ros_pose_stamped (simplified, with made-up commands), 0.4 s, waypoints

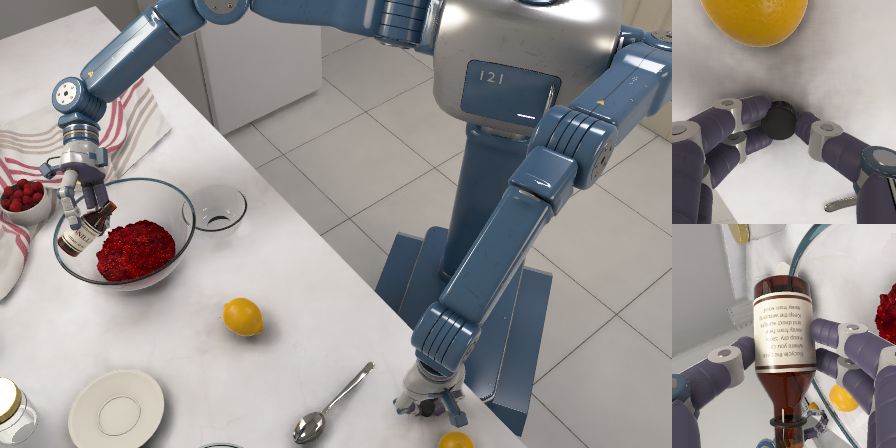R 609 -622 1053, 80 44 -41, -47 3 -88, 33, tips 0 -25 145, 12 24 146, -12 26 146. L 663 6 917, -4 -2 -100, 64 -77 -1, 13, tips 0 14 145, 12 -17 146, -12 -15 146. Camera 1126 28 1887, -61 -23 -76, -34 94 0
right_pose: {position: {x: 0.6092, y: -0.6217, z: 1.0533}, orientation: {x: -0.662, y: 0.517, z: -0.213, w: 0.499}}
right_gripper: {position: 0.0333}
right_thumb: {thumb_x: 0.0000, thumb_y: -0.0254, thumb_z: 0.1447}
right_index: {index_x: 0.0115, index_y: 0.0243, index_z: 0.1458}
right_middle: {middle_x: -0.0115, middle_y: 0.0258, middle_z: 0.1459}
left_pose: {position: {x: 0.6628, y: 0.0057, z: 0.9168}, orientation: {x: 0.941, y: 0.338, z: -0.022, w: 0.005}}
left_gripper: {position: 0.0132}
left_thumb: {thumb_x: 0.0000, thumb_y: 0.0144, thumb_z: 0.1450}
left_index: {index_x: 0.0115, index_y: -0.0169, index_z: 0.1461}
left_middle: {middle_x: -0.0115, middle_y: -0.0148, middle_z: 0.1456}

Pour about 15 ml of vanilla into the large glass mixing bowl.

right_pose: {position: {x: 0.6094, y: -0.6215, z: 1.0529}, orientation: {x: -0.664, y: 0.481, z: -0.271, w: 0.504}}
right_gripper: {position: 0.0188}
right_thumb: {thumb_x: 0.0000, thumb_y: -0.0003, thumb_z: 0.1347}
right_index: {index_x: 0.0115, index_y: 0.0047, index_z: 0.1392}
right_middle: {middle_x: -0.0115, middle_y: 0.0040, middle_z: 0.1377}
left_pose: {position: {x: 0.6621, y: 0.0065, z: 0.9158}, orientation: {x: 0.942, y: 0.335, z: -0.024, w: 0.003}}
left_gripper: {position: 0.0000}
left_thumb: {thumb_x: 0.0000, thumb_y: 0.0120, thumb_z: 0.1440}
left_index: {index_x: 0.0115, index_y: -0.0144, index_z: 0.1451}
left_middle: {middle_x: -0.0115, middle_y: -0.0128, middle_z: 0.1452}
